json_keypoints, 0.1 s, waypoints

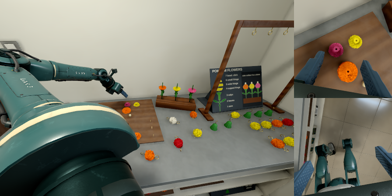R 388 -151 374, 0 0 -100, 0 -100 0, 110. L 308 680 131, 55 18 -81, 34 -94 2, 65. Base. Head 55 32. Camera 81 73 497, 49 69 -54, 82 -58 0
{"right": {"points": [388.1, -151.3, 494.2, 388.1, -86.3, 374.3, 388.1, -216.3, 374.2]}, "left": {"points": [241.2, 658.4, 228.7, 322.1, 640.2, 132.0, 293.3, 720.4, 130.4]}, "base": [0.0, 0.0, 0.000], "head": [0.955, 0.565]}

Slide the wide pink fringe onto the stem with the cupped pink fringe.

{"right": {"points": [388.2, -151.2, 493.2, 388.1, -86.2, 373.2, 388.1, -216.2, 373.3]}, "left": {"points": [176.6, 696.9, 198.7, 254.7, 671.1, 101.5, 234.9, 754.1, 101.0]}, "head": [0.942, 0.560]}
